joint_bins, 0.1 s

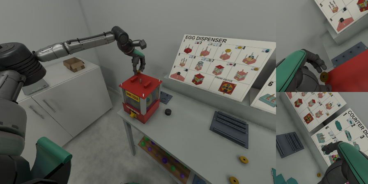R joints 129 94 -102 104 96 -74 -4, 459 -439 1087, -1 1 -100, 96 26 -1, 96, tips 15 -12 123, 24 106 124, 6 106 126, -10 41 66, -22 39 60. L joints 111 57 -99 91 84 -61 25, 605 265 1025, -4 1 -100, -98 20 4, 36, tips 15 -17 126, 24 -67 125, 7 -68 125, -10 -40 66, -21 -39 60. Torso joints 247. Base. Head 25 34. Camera 134 38 1308, 68 35 -65, 42 -91 -5

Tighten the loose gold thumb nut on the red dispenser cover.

128 128 128 128 128 128 128 254 128 128 128 128 128 128 128 128 128 128 128 128 128 128 128 134 119 120 129 114 108 177 69 128 126 128 128 130 129 128 130 128 128 128 128 128 128 128 128 128 128 128 128 128
